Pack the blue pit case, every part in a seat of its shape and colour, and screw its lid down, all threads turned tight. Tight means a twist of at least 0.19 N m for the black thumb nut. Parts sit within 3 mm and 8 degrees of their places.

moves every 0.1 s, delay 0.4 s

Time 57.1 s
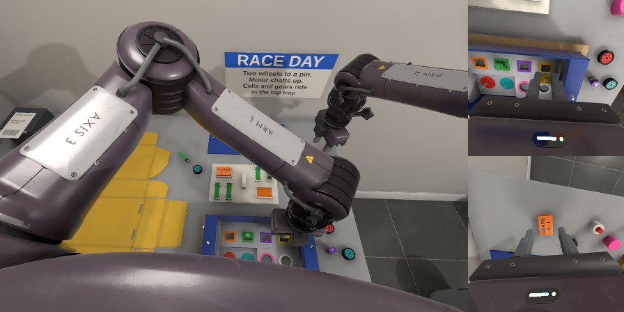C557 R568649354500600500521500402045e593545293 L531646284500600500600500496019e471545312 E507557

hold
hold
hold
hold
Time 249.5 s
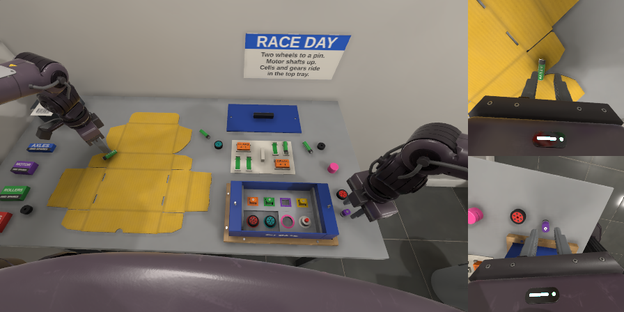C557 R584645300500600500523500403030e629543251 L392645355500600500430500571029e386543288 E507557

hold
hold
hold
hold
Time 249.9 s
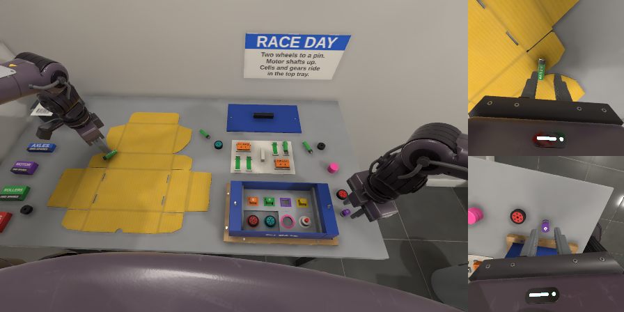C557 R584645300500600500523500403030e629543251 L392645355500600500430500571029e386543288 E507557

hold
hold
hold
hold
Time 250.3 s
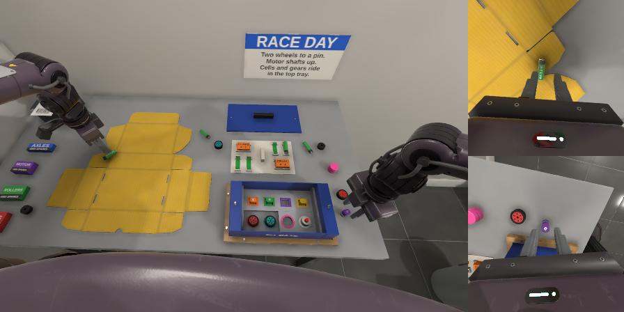C557 R584645300500600500523500403030e629543251 L392645355500600500430500571029e386543288 E507557

hold
hold
hold
hold
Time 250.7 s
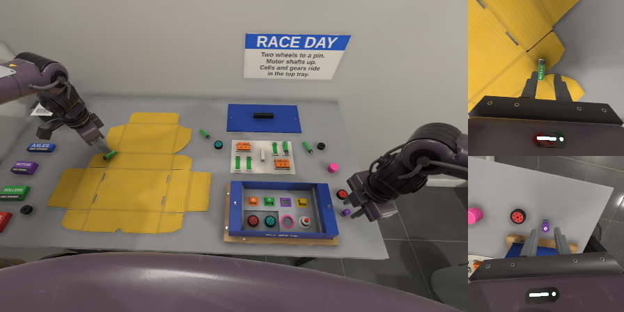C557 R584645300500600500523500403030e629543251 L392645355500600500430500571029e386543288 E507557

hold
hold
hold
hold
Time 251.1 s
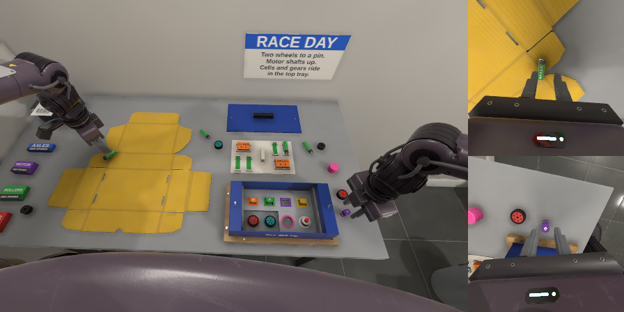C557 R584645300500600500523500403030e629543251 L392645355500600500430500571029e386543288 E507557

hold
hold
hold
hold
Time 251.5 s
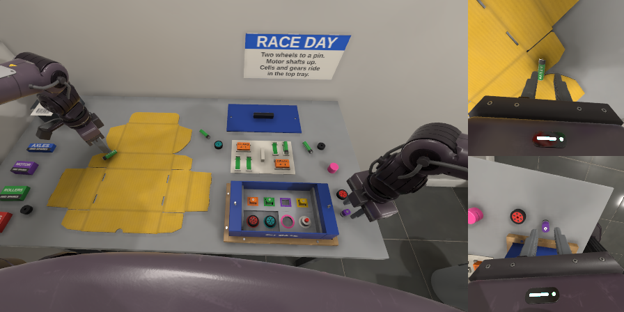C557 R584645300500600500523500403030e629543251 L392645355500600500430500571029e386543288 E507557

hold
hold
hold
hold
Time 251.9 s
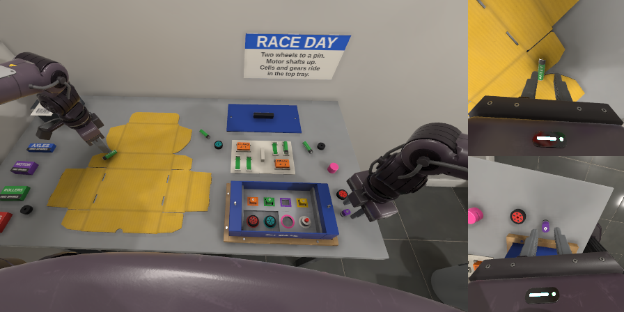C557 R584645300500600500523500403030e629543251 L392645355500600500430500571029e386543288 E507557

hold
hold
hold
hold
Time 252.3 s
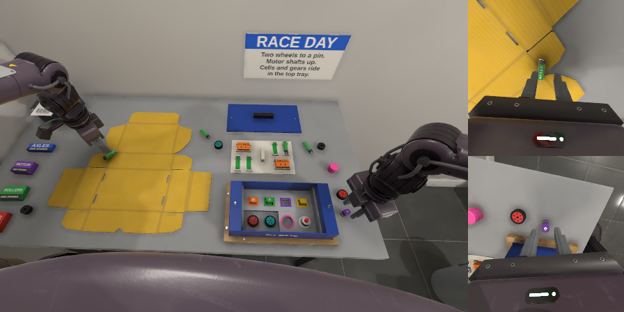C557 R584645300500600500523500403030e629543251 L392645355500600500430500571029e386543288 E507557

hold
hold
hold
hold
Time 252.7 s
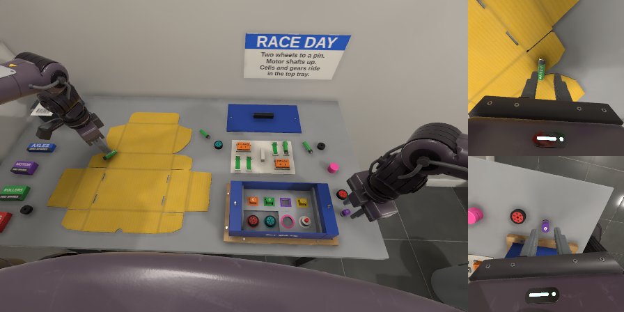C557 R584645300500600500523500403030e629543251 L392645355500600500430500571029e386543288 E507557

hold
hold
hold
hold
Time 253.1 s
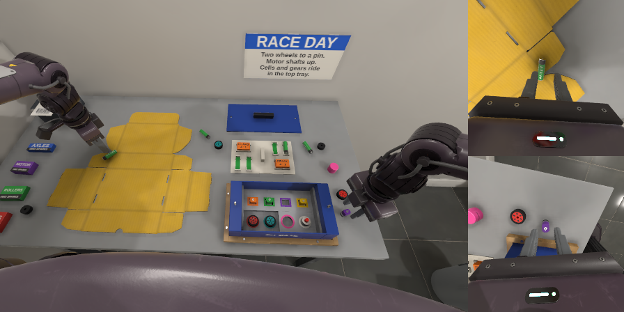C557 R584645300500600500523500403030e629543251 L392645355500600500430500571029e386543288 E507557

hold
hold
hold
hold
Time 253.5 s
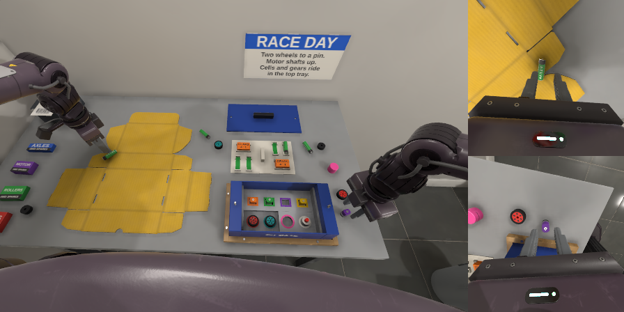C557 R584645300500600500523500403030e629543251 L392645355500600500430500571029e386543288 E507557

hold
hold
hold
hold
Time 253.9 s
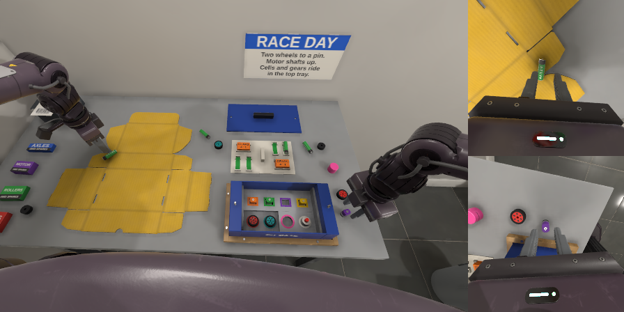C557 R584645300500600500523500403030e629543251 L392645355500600500430500571029e386543288 E507557

hold
hold
hold
hold
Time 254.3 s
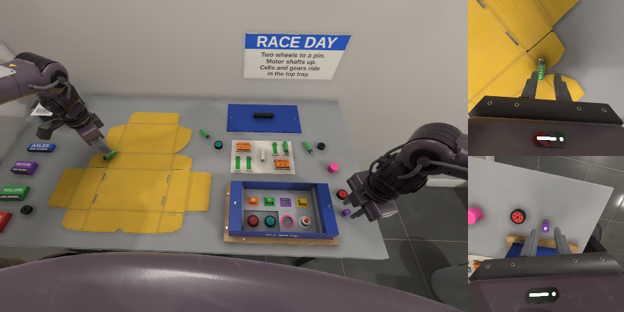C557 R584645300500600500523500403030e629543251 L392645355500600500430500571029e386543288 E507557

hold
hold
hold
hold
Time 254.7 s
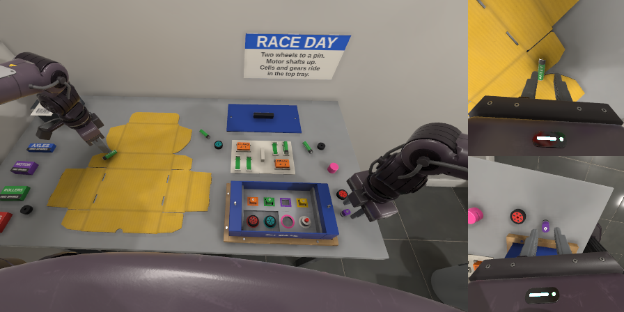C557 R584645300500600500523500403030e629543251 L392645355500600500430500571029e386543288 E507557

hold
hold
hold
hold
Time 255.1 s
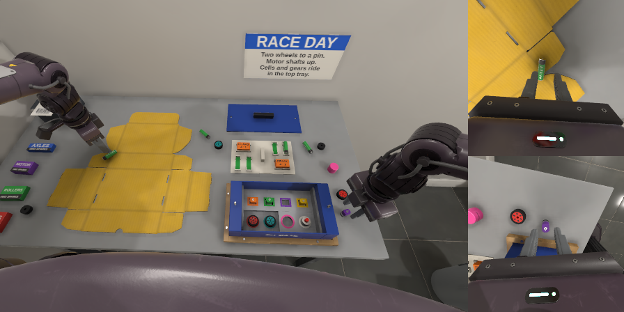C557 R584645300500600500523500403030e629543251 L392645355500600500430500571029e386543288 E507557

hold
hold
hold
hold
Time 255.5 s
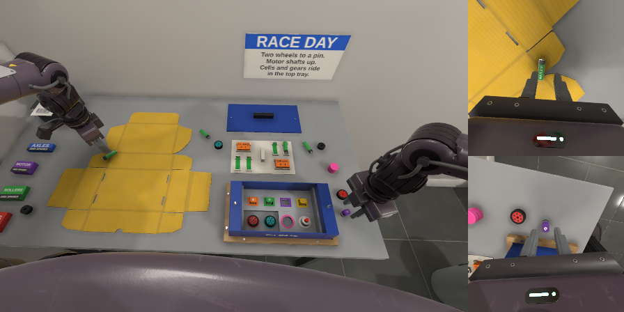C557 R584645300500600500523500403030e629543251 L392645355500600500430500571029e386543288 E507557

hold
hold
hold
hold
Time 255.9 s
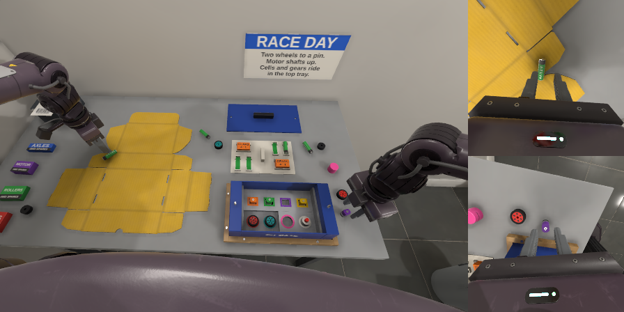C557 R584645300500600500523500403030e629543251 L392645355500600500430500571029e386543288 E507557

hold
hold
hold
hold
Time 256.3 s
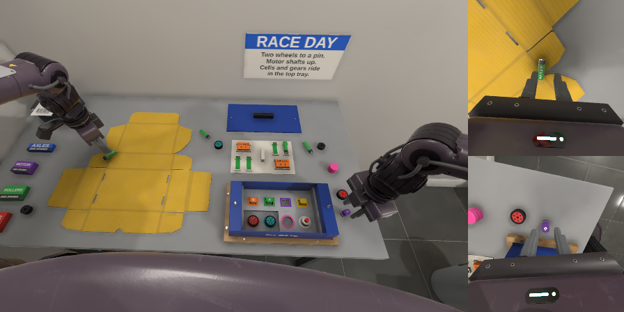C557 R584645300500600500523500403030e629543251 L392645355500600500430500571029e386543288 E507557

hold
hold
hold
hold
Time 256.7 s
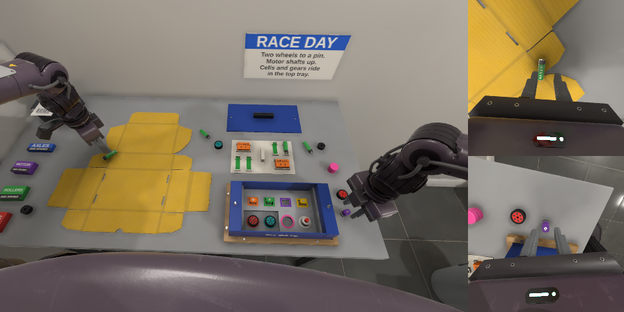C557 R584645300500600500523500403030e629543251 L392645355500600500430500571029e386543288 E507557

hold
hold
hold
hold
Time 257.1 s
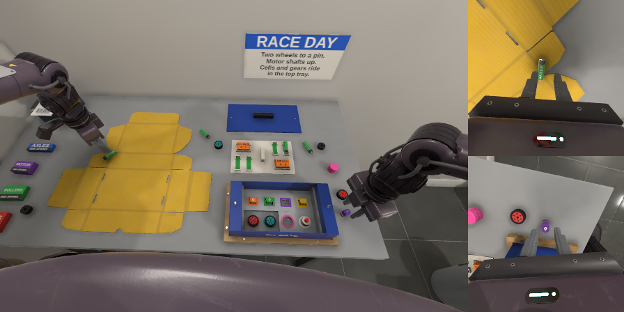C557 R584645300500600500523500403030e629543251 L392645355500600500430500571029e386543288 E507557

hold
hold
hold
hold
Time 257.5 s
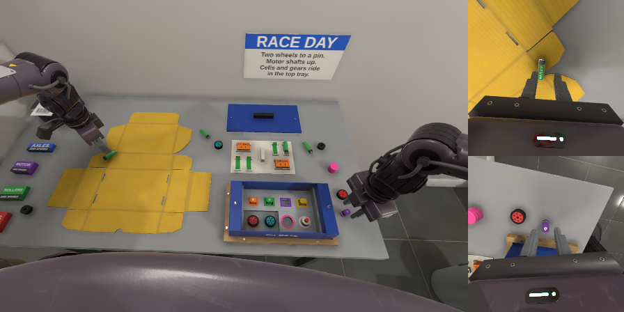C557 R584645300500600500523500403030e629543251 L392645355500600500430500571029e386543288 E507557

hold
hold
hold
hold
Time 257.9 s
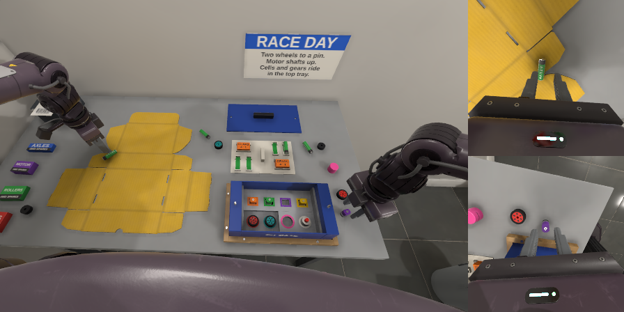C557 R584645300500600500523500403030e629543251 L392645355500600500430500571029e386543288 E507557

hold
hold
hold
hold
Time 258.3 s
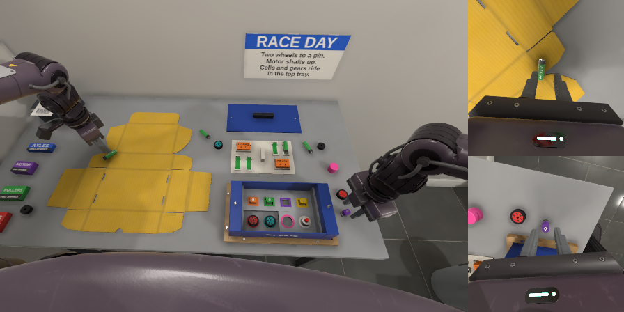C557 R584645300500600500523500403030e629543251 L392645355500600500430500571029e386543288 E507557

hold
hold
hold
hold
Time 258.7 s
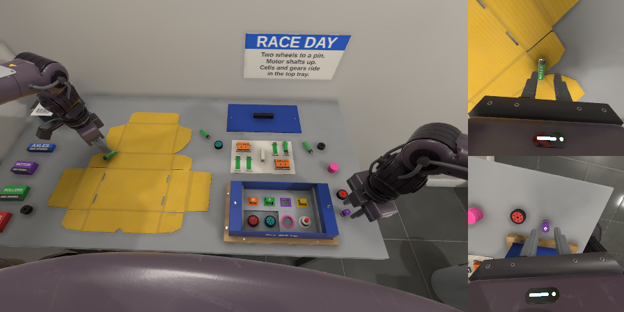C557 R584645300500600500523500403030e629543251 L392645355500600500430500571029e386543288 E507557

hold
hold
hold
hold
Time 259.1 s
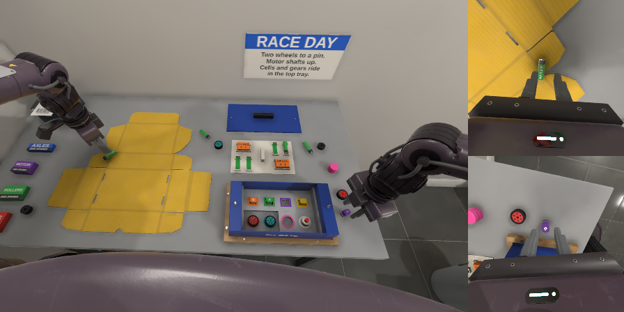C557 R584645300500600500523500403030e629543251 L392645355500600500430500571029e386543288 E507557

hold
hold
hold
hold
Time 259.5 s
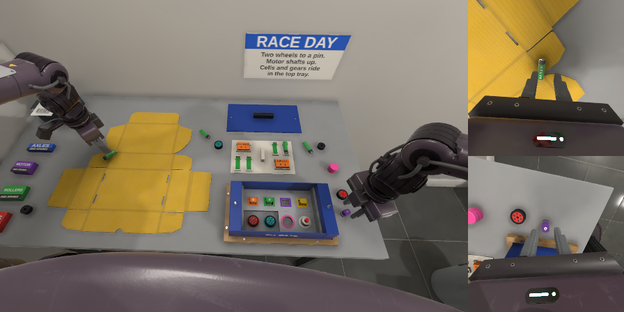C557 R584645300500600500523500403030e629543251 L392645355500600500430500571029e386543288 E507557

hold
hold
hold
hold
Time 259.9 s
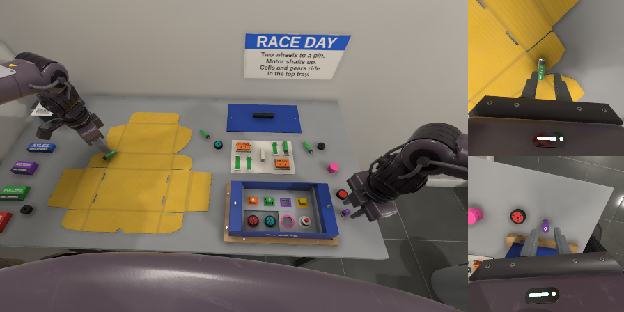C557 R584645300500600500523500403030e629543251 L392645355500600500430500571029e386543288 E507557

hold
hold
hold
hold
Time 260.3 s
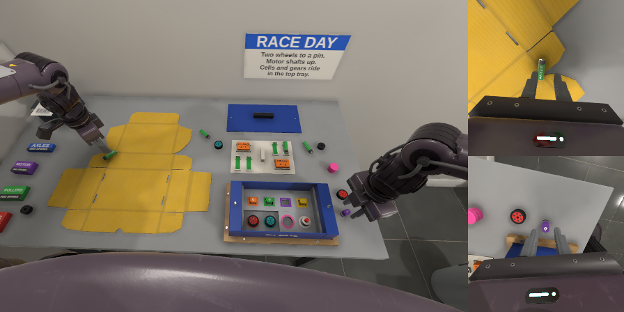C557 R584645300500600500523500403030e629543251 L392645355500600500430500571029e386543288 E507557

hold
hold
hold
hold
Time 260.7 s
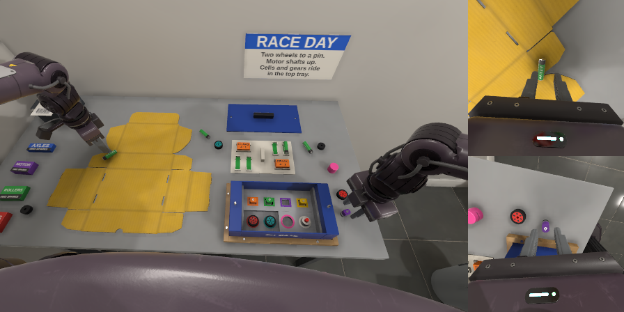C557 R584645300500600500523500403030e629543251 L392645355500600500430500571029e386543288 E507557

hold
hold
hold
hold
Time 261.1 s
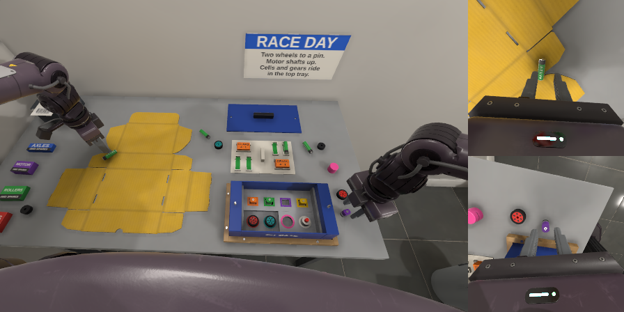C557 R584645300500600500523500403030e629543251 L392645355500600500430500571029e386543288 E507557

hold
hold
hold
R500504499500501500500
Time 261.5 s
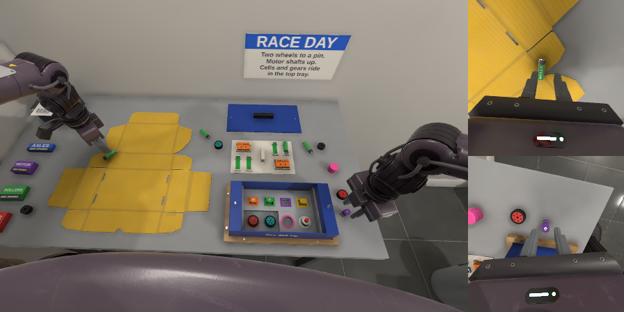C557 R584645300500600500523500403030e629543251 L392645355500600500430500571029e386543288 E507557

R500508500500502500500
R501513500500502500500
R501516499
R501514498
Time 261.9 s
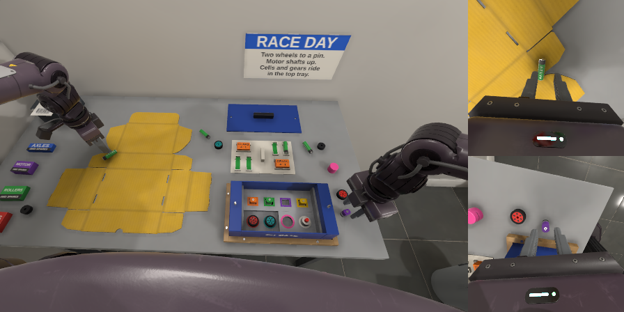C557 R584645300500600500522500403030e629543251 L392645355500600500430500571029e386543288 E507557

R501509498
R500504499 L500499498
hold
hold
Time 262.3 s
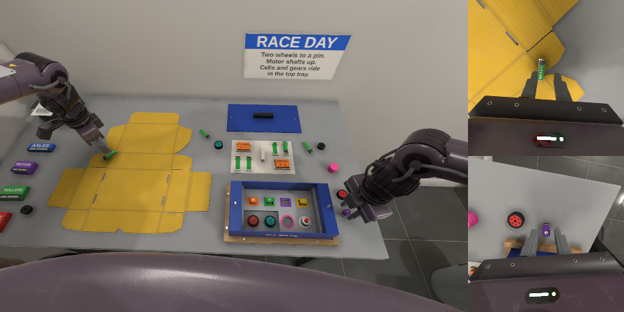C557 R584651300500600500520500402030e629545254 L392645355500600500430500571029e386543288 E507557

R500499499500500500470
hold
hold
hold
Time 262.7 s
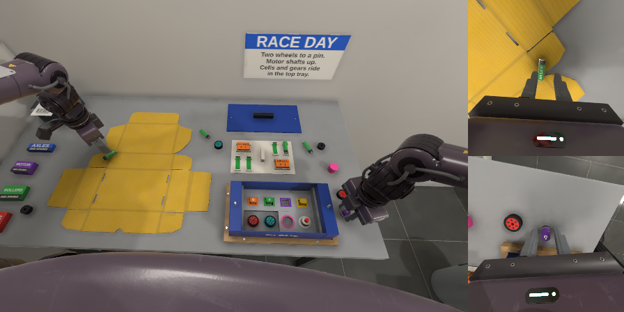C557 R583658302500600500522500402030e628550257 L390649353500600500429500570029e385548286 E507557

hold
hold
hold
hold
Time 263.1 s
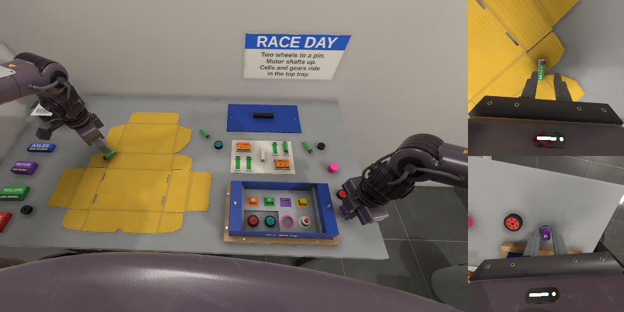C557 R584653300500600500520500402015e628545254 L392645355500600500430500571029e386543288 E507557

hold
hold
hold
hold
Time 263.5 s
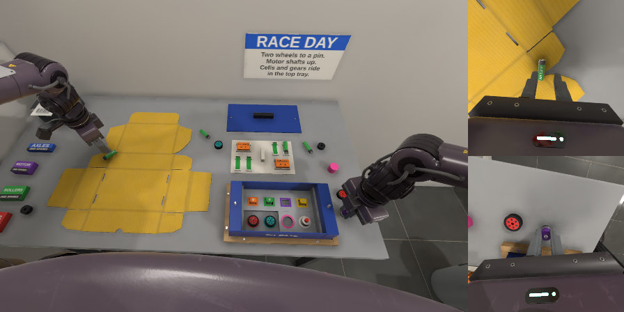C557 R584653300500600500520500402014e628545254 L392645355500600500430500571029e386543288 E507557

hold
hold
hold
hold
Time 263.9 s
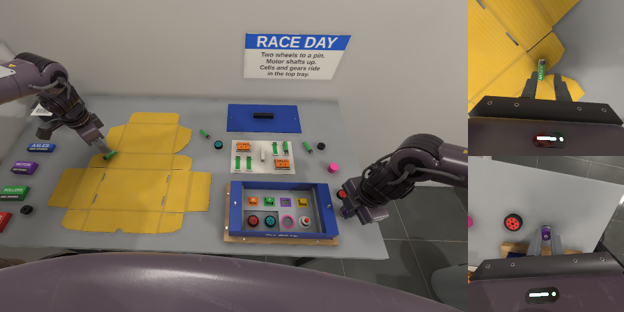C557 R584653300500600500520500402014e628545254 L392645355500600500430500571029e386543288 E507557

hold
hold
hold
hold
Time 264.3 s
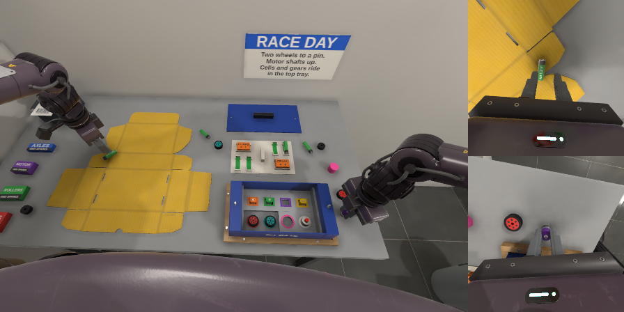C557 R584653300500600500520500402014e628545254 L392645355500600500430500571029e386543288 E507557

hold
hold
hold
hold
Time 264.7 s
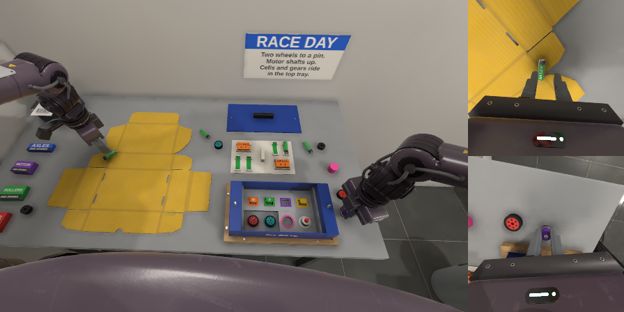C557 R584653300500600500520500402014e628545254 L392645355500600500430500571029e386543288 E507557

hold
hold
hold
hold
